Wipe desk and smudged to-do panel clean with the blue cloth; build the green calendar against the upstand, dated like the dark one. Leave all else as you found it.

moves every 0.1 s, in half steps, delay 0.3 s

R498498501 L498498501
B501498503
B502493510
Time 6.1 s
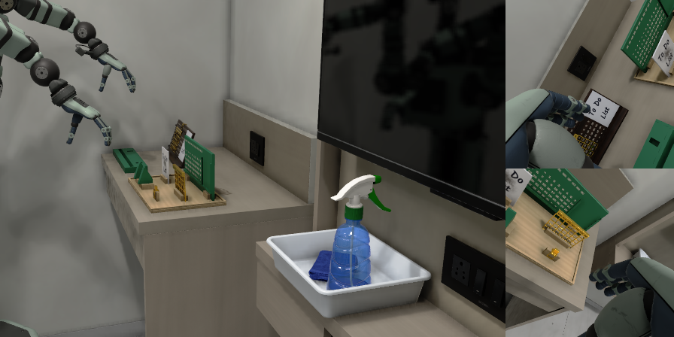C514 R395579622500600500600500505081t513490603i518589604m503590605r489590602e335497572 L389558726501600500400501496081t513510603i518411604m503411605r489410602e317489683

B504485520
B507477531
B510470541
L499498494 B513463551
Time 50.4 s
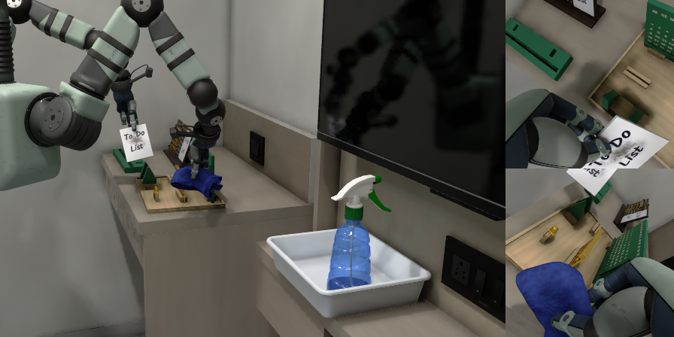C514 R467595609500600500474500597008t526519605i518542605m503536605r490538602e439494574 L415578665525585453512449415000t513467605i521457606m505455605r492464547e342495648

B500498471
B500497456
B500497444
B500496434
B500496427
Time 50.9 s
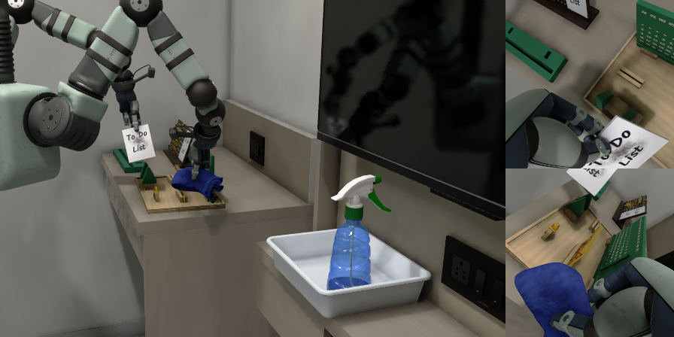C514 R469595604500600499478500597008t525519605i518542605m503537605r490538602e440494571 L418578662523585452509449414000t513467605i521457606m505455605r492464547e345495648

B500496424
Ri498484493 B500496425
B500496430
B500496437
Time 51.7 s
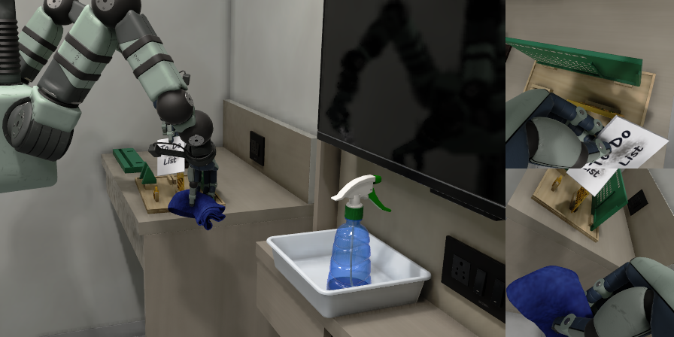C514 R473595554500600500516500599010t522517605i519542606m502538605r490538602e434494534 L449578626503585447476449417000t513467605i521457606m505455605r492464547e376495642

hold
hold
B500500500
hold
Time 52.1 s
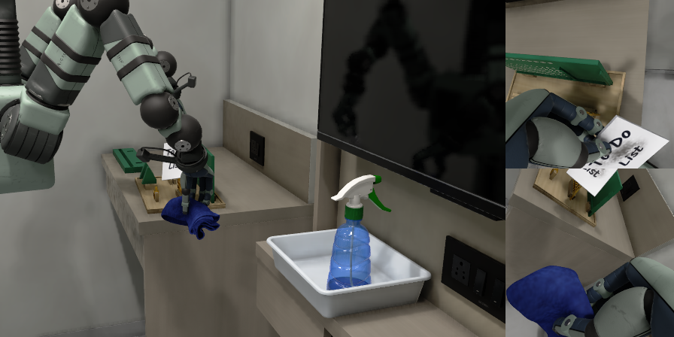C514 R472595543500600500524500597011t521517605i519542606m502539606r490538602e431494527 L453578617499585447469450420000t513467605i521457606m505455605r492464547e382495639

hold
R491500515504496500500 L489506505497492503500m500504499
R481504537511490500500 L477518512491478508500
R468510562519482498500 L463526521484464514500
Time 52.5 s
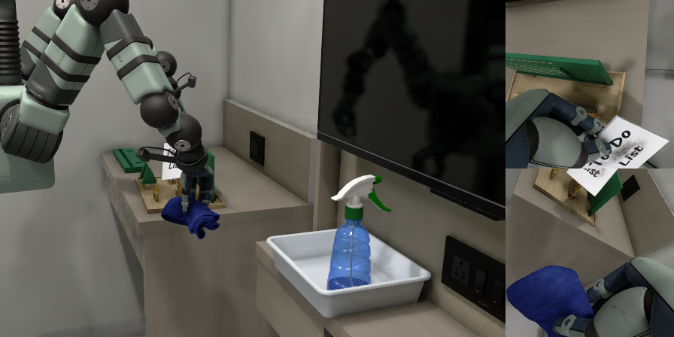C514 R472595543500600500524500597011t521517605i519542606m502539606r490538602e431494527 L453578617499585447469449420000t513467605i521457606m505455605r492464547e382495639

R458514584524476500500 L455524526479454518500
R452514595529472501500 L449522529476448519500
R451516598530472500500 L447524528477446521500
R451516598530472498500 L455546522479454518500
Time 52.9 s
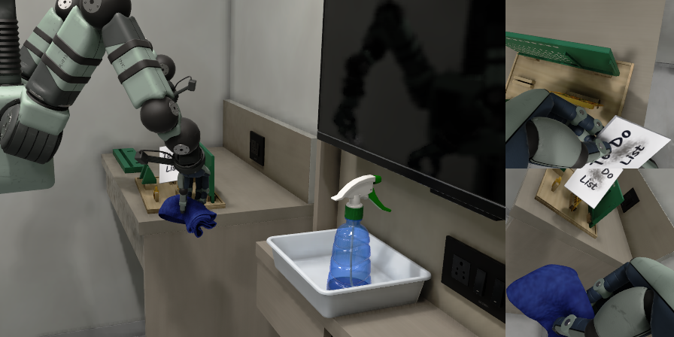C514 R469597550499600507518493598011t522517605i519542606m502539606r490538602e432495526 L450582619502581442483443419000t513467605i521457606m505455606r492464547e382497644

R452516600530470500500 L469578514486470513500
R455518596530470500500 L484590507494484507500
R458518595530472500500 L493576503
R463514580526478500500 L496546502500500500500
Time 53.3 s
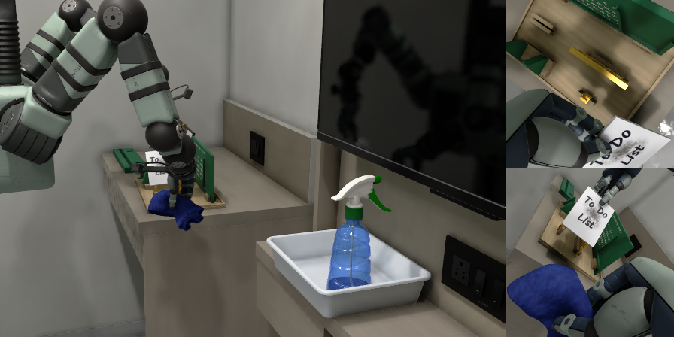C514 R459601571496596527498473596010t522518605i519542606m502538606r490538602e441502526 L440588624515572432520431431000t513467605i521457606m505455606r492464547e379501658

R466510563522482499500e534546533 L496518500
R477506538513488499500e520530526
R488502518
R497498503
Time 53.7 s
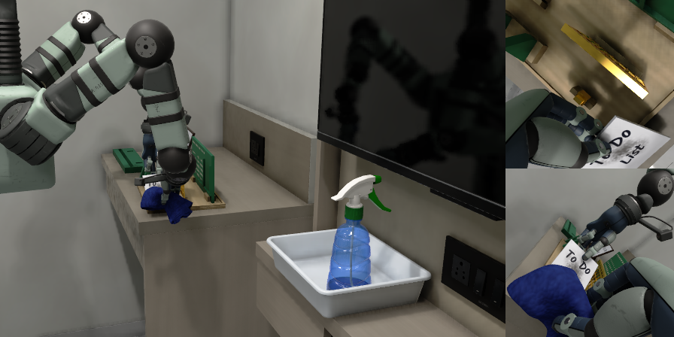C514 R450604591488589544480454587010t523518605i519542606m503538605r490538602e451513531 L439603625517571431527430434000t513467605i521457606m505455606r492464547e385508662

hold
hold
hold
hold
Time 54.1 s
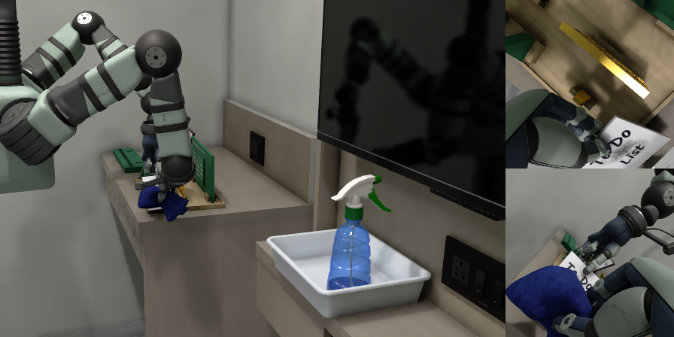C514 R447605597486587548476450583010t523518605i519542605m503538605r490538602e454517534 L438604625517571431526429434000t513467605i521457606m505455606r492464547e385509662

R499500498 L500500500
hold
hold
hold
Lt503488496m500505497
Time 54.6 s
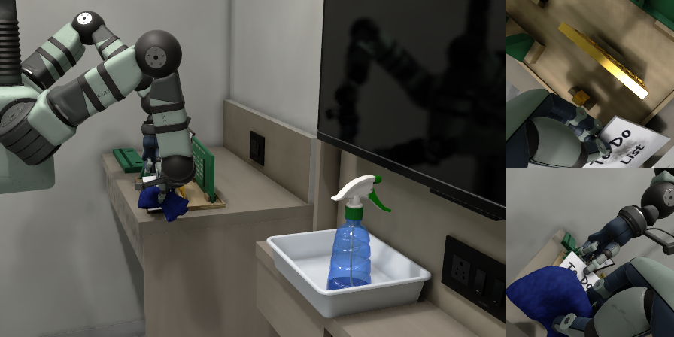C514 R448605596486587548476450583010t523518605i519542605m503538605r490538602e454517534 L439604625517571431526429434000t513467605i521457606m505455606r492464547e386509662

R497500503
R493506514 L498506501498500501500
R490514526 L498512501496502502500
R488518533 L499516503495504502500
R489518535 L497516503495504502500
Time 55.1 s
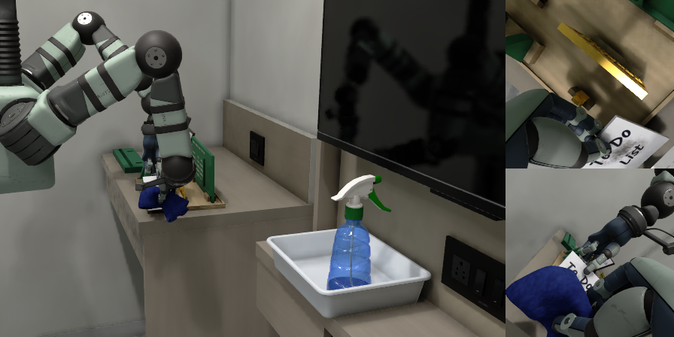C514 R448605597486587548476450583010t523518605i519542605m503538605r490538602e454517534 L439604625517571431526430434000t514467605i521457606m506456606r492464547e386509662

R488516533 L496516502495504504500
R488516533 L498514501495502504500
R488518532 L497508499496502502500
R489516529
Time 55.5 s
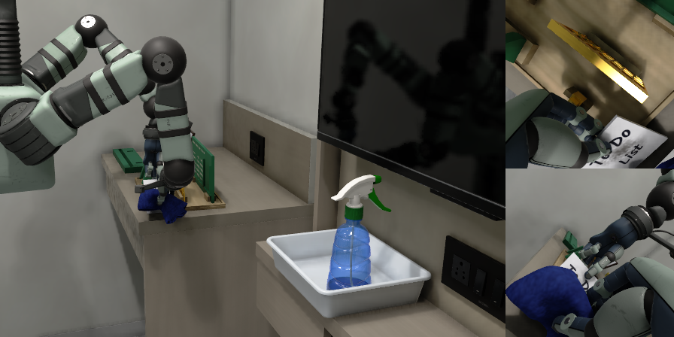C514 R446609603486586548476450583010t523518605i519542605m503538605r490538602e456520539 L439607625514569429526428436000t514467605i521457606m506456605r492464547e387511664

R492508517
hold
hold
hold
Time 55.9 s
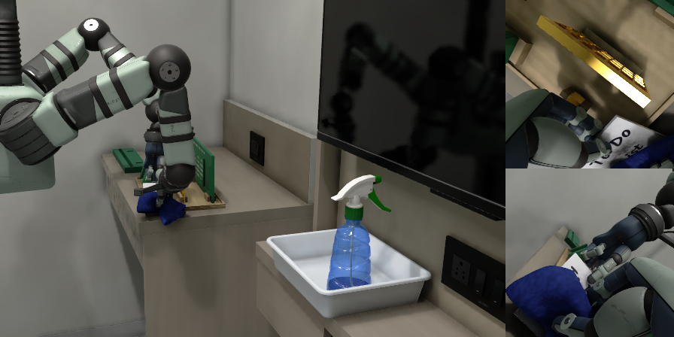C514 R444613610486586548476450583010t523518605i519542605m503538605r490538602e457524544 L438609625512567427527427437000t514467605i521457606m506456605r492464547e388513664

hold
R498500501
hold
R498502501
R498502501
R494496507
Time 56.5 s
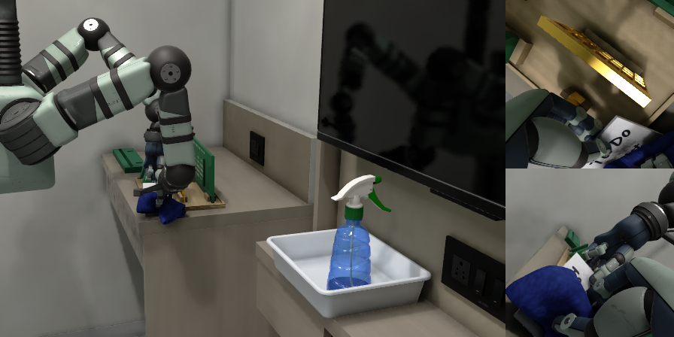C514 R443613610486586548476450583010t523518605i519542605m503538605r490538602e457525545 L438609625512567427527427437000t514467605i521457606m506456605r492464547e388513664

R494488516
R493486518 L498500501
R494490516499500498500
R495500504
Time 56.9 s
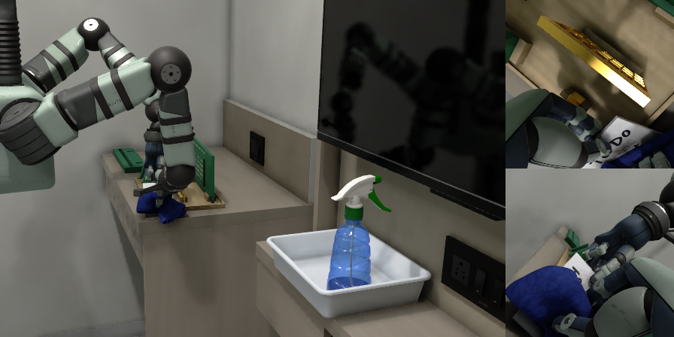C514 R443613611486586548476450583010t523518605i519542605m503538605r490538602e457525546 L438609625512567427527427437000t514467605i521457606m506455605r492464547e388513664

R500508491
R503510486
R500504496
R496496506
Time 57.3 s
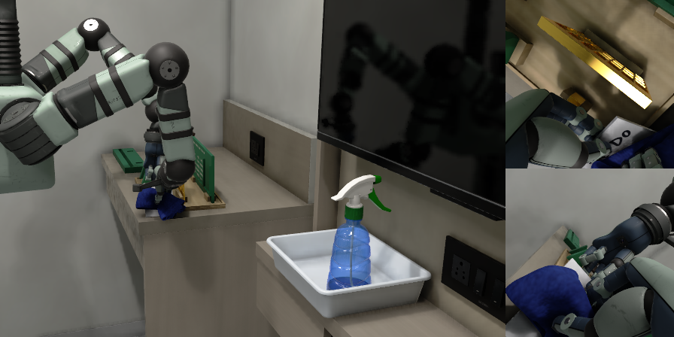C514 R442612614486587548476450583009t523518605i519542605m503538605r490538602e456523547 L438609626512567427526427437000t514467605i521457606m506455606r492464547e388513664

R492488517
R494492511
R499504498
R504514483
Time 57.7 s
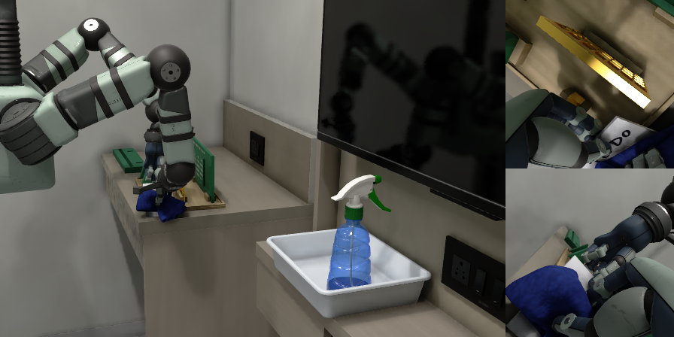C514 R443612613486587548476450583009t523518605i519542605m503538605r490538602e456524547 L439609625512567427527427437000t514467605i521457606m506455606r492464547e388513664

R506516478 Lt502487496i498505498m499504498
R504512483
R500506491
hold
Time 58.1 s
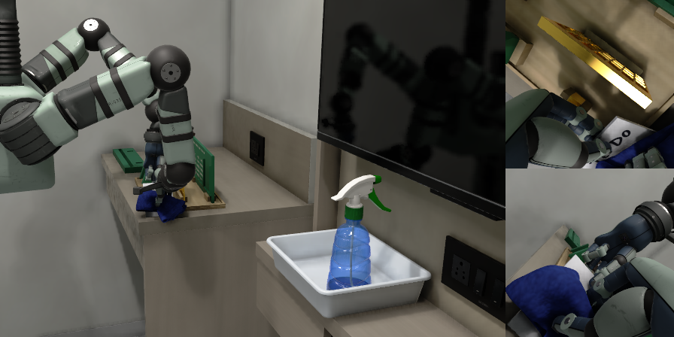C514 R443613612486587548476450583009t523518605i519542605m503538605r490538602e457524547 L438609626512567427527427437000t514467605i521457606m506455606r492464547e388513664

hold
R499496498
R502480484
R508464464502498499500
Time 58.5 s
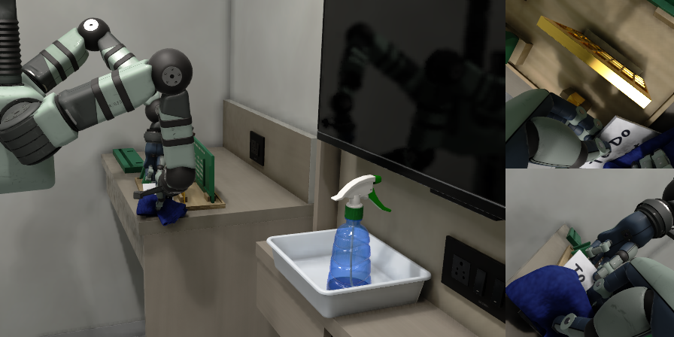C514 R443615611486587548476450583009t523518605i519542605m503538605r490538602e458526546 L438609625512567427526427437000t513467605i521456606m505455606r492464547e388513664

R513454440
R518452427
R517462429501500502500
R516474441
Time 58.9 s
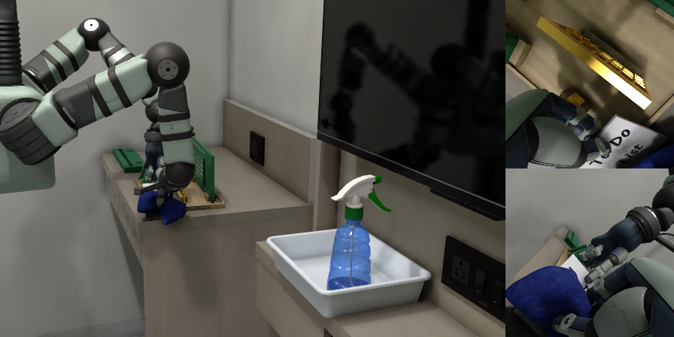C514 R445610606486586548475450583009t523518605i519542605m503538605r490538602e456523542 L439609626512567427527427437000t513467605i521456606m505455606r492464547e388513664

R509488466
hold
R498498501
hold
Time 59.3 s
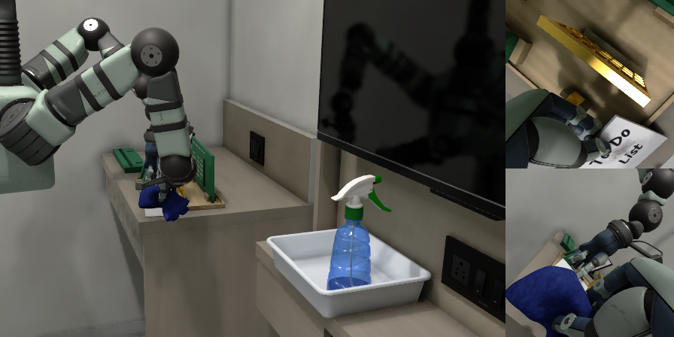C514 R449603592486586548476449583009t523518605i519542605m503538605r490538602e453516530 L438609625512567427527427437000t513467605i521456606m505455606r492464547e388513664

hold
hold
hold
hold
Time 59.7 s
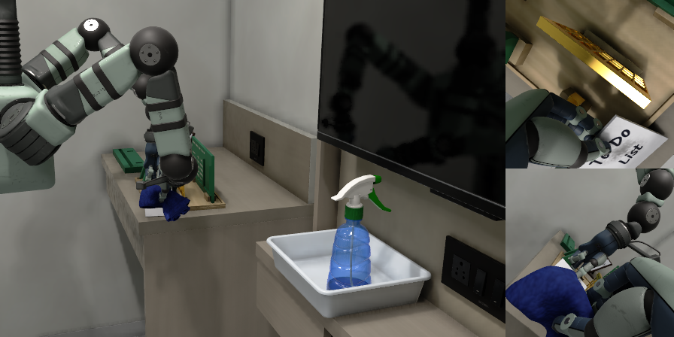C514 R449603591486586548476450583009t523518605i519542605m503538605r490538602e453515529 L439609625512567427527427437000t513467605i521456606m505455606r492464547e388513664

R494506516 L497498499498500496500
R489516531 L497498499499498494500
R486520537
R486520539
R487520536
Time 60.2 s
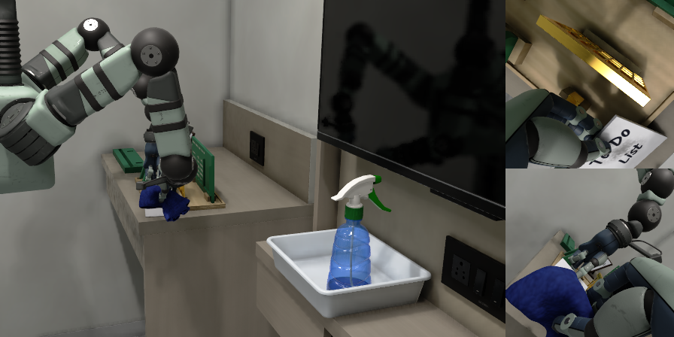C514 R449604593486586548476449583009t523518605i519542605m503538605r490538602e453516530 L439609625513567427526426438000t513467605i521456606m505455606r492464547e388513665

R487520536
R488520538
R486520539
R486518537499500498500
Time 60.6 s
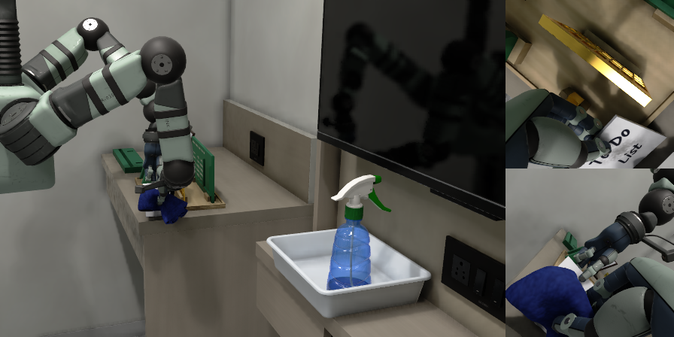C514 R446609602485586548476449583009t523518605i519542605m503538605r490538602e456520536 L439609625515567427525426438000t513467605i521456606m505455606r492464547e388513665

R488516532
R494510520
hold
hold
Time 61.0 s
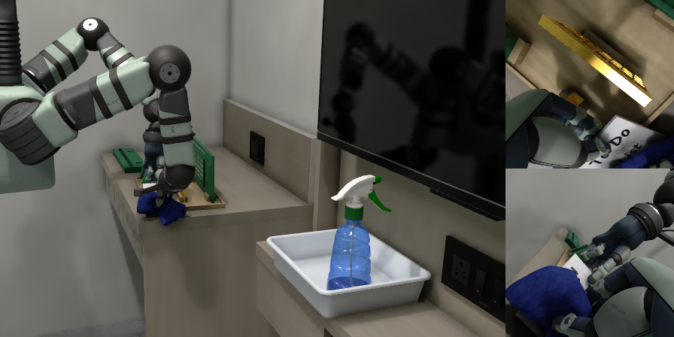C514 R444613610486586548476450583009t523518605i519542605m503538605r490538602e457524543 L439609625515567427525426438000t513467605i521456606m505455606r492464547e388513665

hold
hold
R497500499
R496502502
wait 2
